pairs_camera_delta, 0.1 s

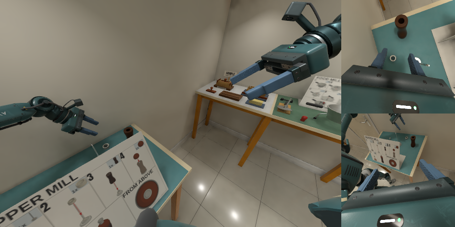R 183 -72 289, -79 45 42, 17 -50 85, 110. L -379 73 569, 45 47 76, 33 70 -63, 58. Base. Camera 579, 0 -83 -56

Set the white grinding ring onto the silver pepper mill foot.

R: position x=+0 y=+0 z=+0 | L: position x=-19 y=+12 z=+27 rotation rx=-0.5 ry=-5.2 rz=-7.7 | base forward=+0 left=+0 turn_left=+0.0
